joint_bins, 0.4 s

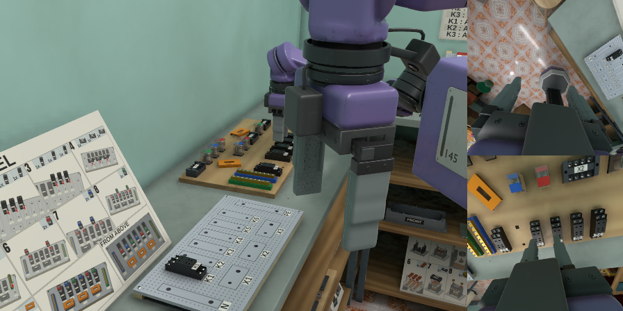R joints 127 129 70 119 -50 -141 83, 258 -565 79, 1 1 -100, -61 -79 -1, 33. L joints 155 16 20 74 11 -105 46, 542 249 330, 0 0 -100, 0 -100 0, 94. Torso joints 723. Camera 743 604 549, -26 -88 -39, -96 29 1

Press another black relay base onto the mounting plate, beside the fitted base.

111 140 153 90 112 141 61 91 128 128 128 127 129 127 128 255 127
